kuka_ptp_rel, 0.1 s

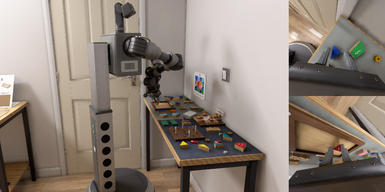R joints 74 -13 -119 104 -69 -51 -1, 384 79 49, 45 23 -87, -46 89 0, 25. L joints 88 22 -134 98 -68 -11 -98, 461 329 43, -3 37 -93, 100 8 0, 45. Torso joints 839. Base. Camera -476 -1504 527, 41 88 -23, 90 -43 -1

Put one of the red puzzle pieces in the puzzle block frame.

R: PTP_REL {A1 -0.37, A2 -0.08, A3 -0.30, A4 -0.33, A5 0.42, A6 -0.26, A7 -0.34}
R: GRIP(19.9)
L: PTP_REL {A1 -0.71, A2 0.08, A3 0.52, A4 -0.64, A5 -0.22, A6 -0.38, A7 -0.44}
